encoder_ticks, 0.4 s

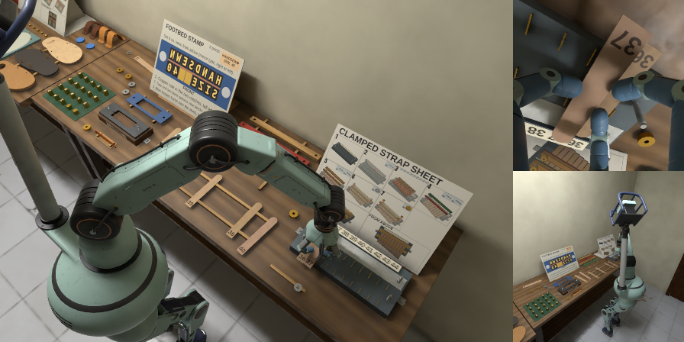R joints 50 43 86 10 46 -146, 350 -435 870, 1 1 -100, 1 100 1, 29, tips 0 -25 133, 18 12 132, -18 12 132. Torso joints 268. Base. Camera -191 -637 1954, 48 39 -79, 63 -77 0
2615,2532,3031,2160,2575,386,29,0,-25,133,18,12,132,-18,12,132,268,0,0,2048

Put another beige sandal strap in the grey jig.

2613,2552,3028,2165,2558,383,14,0,-22,131,16,10,131,-17,10,131,268,0,0,2048
